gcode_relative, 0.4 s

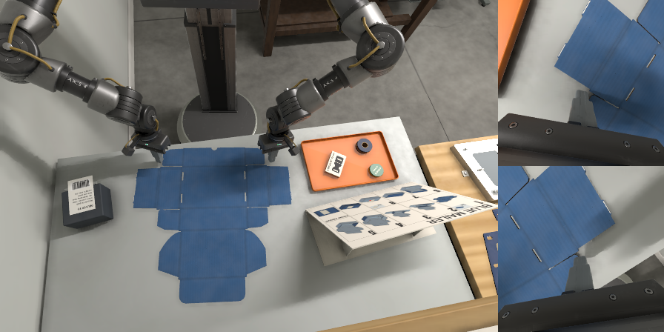R 502 -170 31, 26 3 -96, -33 -94 -12, 0. L 502 232 31, 26 -4 -97, 32 -94 12, 0. Base. Camera 862 101 910, -35 5 -94, 2 100 4

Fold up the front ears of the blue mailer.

T1 G91 G1 X4.1 Y-12.8 Z-15.6 A-5.7 B-0.1 C0.4 S0.4
T2 G91 G1 X-0.7 Y-1.8 Z-15.6 A5.9 B-0.2 C0.7 S0.0
